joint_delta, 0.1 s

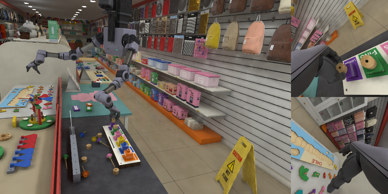R joints 39 38 49 158 69 -154, 541 -698 328, -35 -46 -82, 62 -77 16, 96, tips 15 -12 123, 26 105 124, 5 106 125, -16 106 122, -40 102 103. L joints 27 11 44 10 -108 157, 391 384 106, 1 -23 -97, 98 -17 5, 26, tips 15 -26 124, 22 -67 125, 5 -66 125, -12 -42 56, -28 -40 51. Torso joints 696. Base. Camera 1375 1457 745, -76 -59 -28, -63 77 8

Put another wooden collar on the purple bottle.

R500500499500500500500 L495488507474502518485t502487497i499508498m500505498r500500500l500500500 B500500500
